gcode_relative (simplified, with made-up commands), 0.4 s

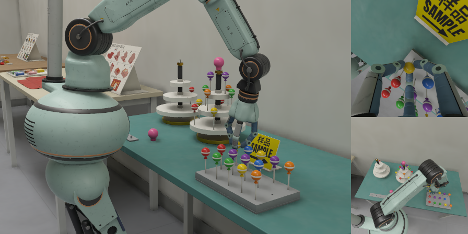R 323 -356 99, -4 22 -97, 12 -97 -23, 20, tips 0 -19 146, 16 9 146, -15 9 147. Base. Camera -503 -1315 499, 51 82 -24, 85 -53 0

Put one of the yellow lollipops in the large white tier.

G91 G1 X0.1 Y0.7 Z13.9 A0.0 B0.0 C0.0 S5.5
